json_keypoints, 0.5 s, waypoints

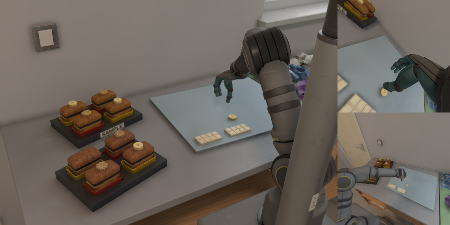R 545 -149 117, 0 0 -100, 100 4 0, 39, tips 13 13 105, 18 65 105, 3 66 105. Base. Camera -325 532 693, 76 -41 -51, -47 -88 1
{"arm": {"points": [545.5, -149.0, 236.7, 515.7, -149.9, 116.7, 575.0, -147.5, 116.6], "thumb": [12.6, 13.4, 104.7], "index": [17.9, 65.0, 105.1], "middle": [3.3, 65.6, 105.0]}, "base": [0.0, 0.0, 0.000]}

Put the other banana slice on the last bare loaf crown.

{"arm": {"points": [546.9, -199.0, 176.5, 516.6, -199.8, 56.6, 576.5, -199.3, 56.4], "thumb": [12.7, 12.9, 103.8], "index": [17.9, 65.2, 105.1], "middle": [3.3, 65.7, 105.0]}, "base": [0.0, -0.1, 0.000]}
